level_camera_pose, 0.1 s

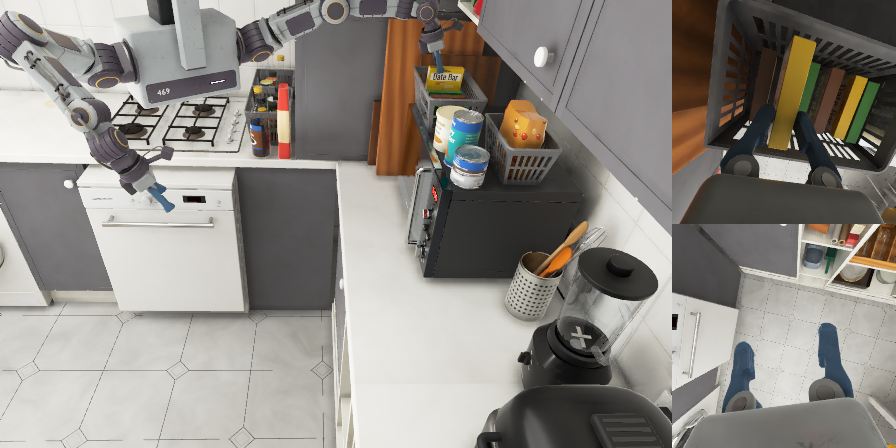R -381 651 929, 44 88 21, 48 -3 -88, 72. L 348 494 1478, 36 93 1, 3 0 -100, 20. Base. Camera 957, 3 61 79, 100 -5 0
R405663482544588521548497412072 L587623620536593501503500400020 B500500500

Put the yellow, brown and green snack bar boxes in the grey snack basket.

L588632619536593501503500400000
